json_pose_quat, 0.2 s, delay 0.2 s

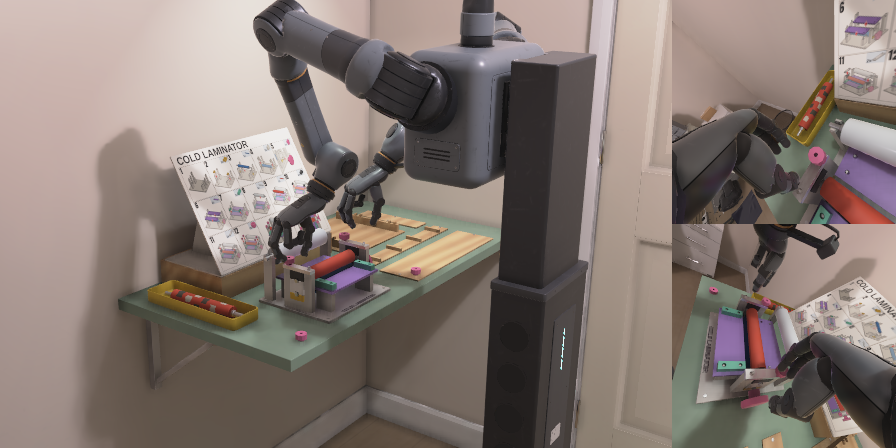R 413 -153 150, 1 0 -100, 62 79 0, 37, tips 17 20 123, 26 74 124, 6 73 125, -13 40 66. L 415 112 146, 0 0 -100, -44 -90 0, 37, tips 17 -20 123, 26 -74 125, 6 -74 124, -13 -40 66. Base. Camera -740 1518 799, 56 -77 -31, -80 -59 0
{"right": {"position": [0.413, -0.153, 0.150], "rotation": [0.004, 0.326, 0.946, 0.000], "gripper": 0.037, "thumb": [0.017, 0.020, 0.123], "index": [0.026, 0.074, 0.124], "middle": [0.006, 0.073, 0.125], "ring": [-0.013, 0.040, 0.066]}, "left": {"position": [0.415, 0.112, 0.146], "rotation": [0.001, 0.974, -0.225, 0.000], "gripper": 0.037, "thumb": [0.017, -0.020, 0.123], "index": [0.026, -0.074, 0.125], "middle": [0.006, -0.074, 0.124], "ring": [-0.013, -0.040, 0.066]}, "base": [0.000, 0.000, 0.000]}

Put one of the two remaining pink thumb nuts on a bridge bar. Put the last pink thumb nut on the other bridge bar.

{"right": {"position": [0.385, -0.186, 0.127], "rotation": [0.000, 0.047, 0.999, 0.001], "thumb": [0.017, 0.019, 0.123]}, "left": {"position": [0.385, 0.141, 0.126], "rotation": [-0.003, 0.987, 0.159, -0.002]}}
